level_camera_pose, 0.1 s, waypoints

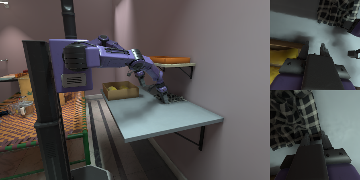R 230 373 1060, 33 94 8, 24 0 -97, 42. L 63 274 1184, 32 94 11, 33 0 -94, 40. Base. Camera 1191, 0 26 97, 100 1 0
R558593515533594508524500403042 L516568546532594511533500406040 B500500500

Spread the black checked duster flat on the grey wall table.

R557594515533594508524500403042 L516568546533594511533500406040
